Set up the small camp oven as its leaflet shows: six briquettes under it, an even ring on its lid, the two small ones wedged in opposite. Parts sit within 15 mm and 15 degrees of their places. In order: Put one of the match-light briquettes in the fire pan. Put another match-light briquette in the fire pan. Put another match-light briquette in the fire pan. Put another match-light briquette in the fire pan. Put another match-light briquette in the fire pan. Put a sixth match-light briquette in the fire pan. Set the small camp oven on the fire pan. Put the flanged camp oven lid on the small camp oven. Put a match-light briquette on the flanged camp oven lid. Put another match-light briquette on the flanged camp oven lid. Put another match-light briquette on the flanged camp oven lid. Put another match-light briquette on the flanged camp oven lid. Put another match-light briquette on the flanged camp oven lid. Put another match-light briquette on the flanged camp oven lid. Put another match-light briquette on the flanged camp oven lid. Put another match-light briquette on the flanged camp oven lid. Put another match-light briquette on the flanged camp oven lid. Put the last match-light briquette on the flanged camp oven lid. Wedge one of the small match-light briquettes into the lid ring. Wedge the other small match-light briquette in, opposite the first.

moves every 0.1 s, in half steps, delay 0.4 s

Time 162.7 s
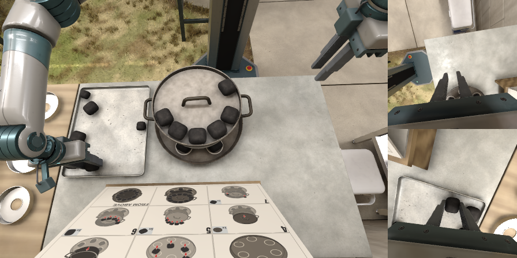C570 R408653273501600500402500482043e412570358 L577603325500600500502500400027e657551347

R504448504
R520410514499498502500
R542384527500494500500e476440522 Le498500499
R571378546500486500500
R595384560500480500500
R610394572502472501500
R617398575502468501500
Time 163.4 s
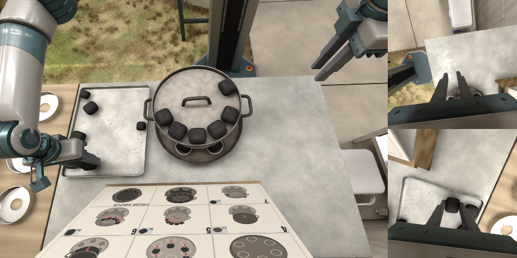C570 R409647274500600500402500482043e411567359 L577603324500600500502500400027e657551347

R620398577503464499500e488456519
R622400578503462499500e496452512
R626406580503460499500
R629416582503460499500
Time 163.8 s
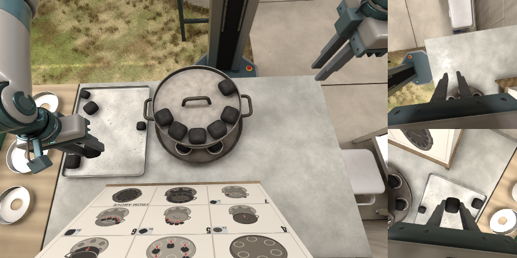C570 R422629281500600499404500473043e404557366 L577603325500600500502500400027e657550347

R635436584501462498500
R640456587503462499500
R645474591503462499500e527482473
R648488593503460499500e536482464
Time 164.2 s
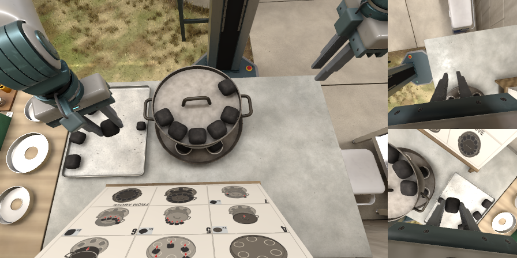C570 R441613293499600499411499454043e402550370 L577603325500600500502500400027e657550347

R650494594503460499500e544482457
R650496594503460499500e554480449
R650498594503464499500e564480442
R649502591501468498500e576480437
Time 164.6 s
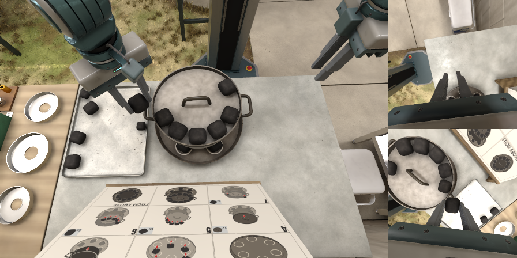C570 R462605306499600499423499436043e404546368 L577603325500600500502500400027e657550347

R645514591501474498500e582488433
R633530583501480498500e586496433
R596552563
R557568537
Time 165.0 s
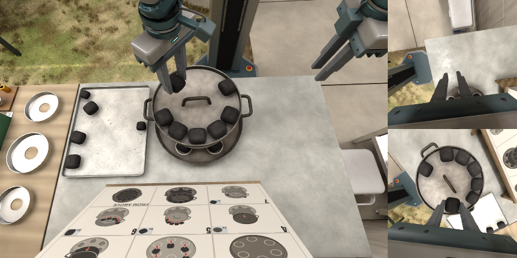C570 R486604320499600499438499421043e412542361 L577603325500600500502500400027e657550347

R526566520
R511554510
R504532504
R503516504
